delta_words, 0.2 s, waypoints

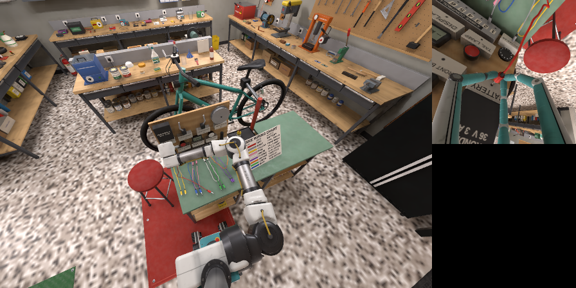R -347 870 587, -27 81 53, -89 0 -45, 7, tips 0 -21 198, 3 2 199, -4 2 200. Base. Camera 1160, 0 80 59, 100 1 0

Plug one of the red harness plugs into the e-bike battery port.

R left 3 down 1 away 6 tipnear 2 cw 1 tipright 1 open 20t500520494i471483484m529484484
